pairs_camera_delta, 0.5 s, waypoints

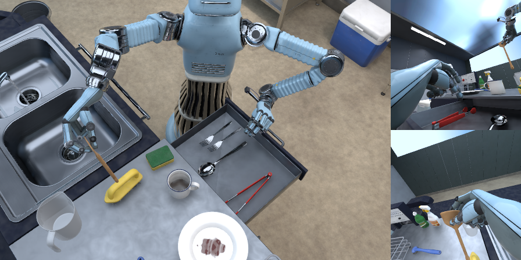R -290 45 1040, 47 86 20, -85 50 -16, 0, tips 17 76 127, 26 90 128, 8 92 127, -10 65 58, -22 63 51. L 210 3 1515, -61 79 6, -10 -15 98, 35, tips 16 -63 127, 26 -115 128, 7 -114 127, -10 -63 72, -21 -61 63. Camera 1430, 3 -53 -85

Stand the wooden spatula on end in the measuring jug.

R: position x=-91 y=+29 z=-37 rotation rx=-11.6 ry=-12.1 rz=+9.2 thumb thumb_x=+2 thumb_y=+11 thumb_z=-4 index index_x=-2 index_y=-6 index_z=-2 middle middle_x=-2 middle_y=-7 middle_z=-3 ring ring_x=+0 ring_y=+0 ring_z=+0 little little_x=+1 little_y=+0 little_z=+0 | L: position x=+31 y=-86 z=+105 rotation rx=-10.6 ry=+15.1 rz=+0.6 thumb thumb_x=+0 thumb_y=+0 thumb_z=+0 index index_x=+0 index_y=+0 index_z=+0 middle middle_x=+0 middle_y=+1 middle_z=+0 ring ring_x=+0 ring_y=+0 ring_z=-1 little little_x=+1 little_y=+0 little_z=+0
